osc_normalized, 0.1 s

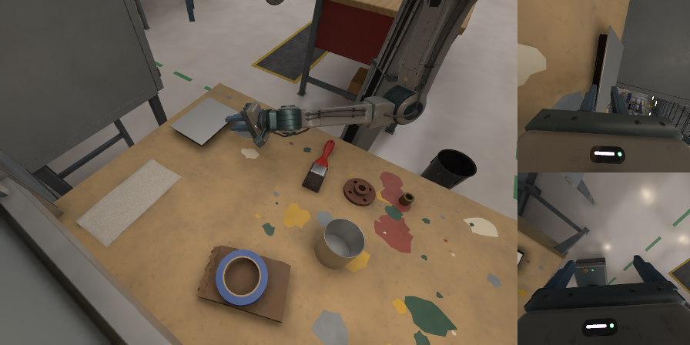R 725 -240 204, 0 0 -100, 0 -100 0, 110. L 628 263 51, 77 -49 -41, 35 -22 91, 26. Camera 653 861 596, -12 -57 -81, -98 17 2

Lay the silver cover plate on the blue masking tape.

[0.000, 0.000, 0.000, 0.000, 0.000, 0.000, -1.00, 0.004, -0.003, -0.008, 0.000, 0.000, 0.000, 0.52]
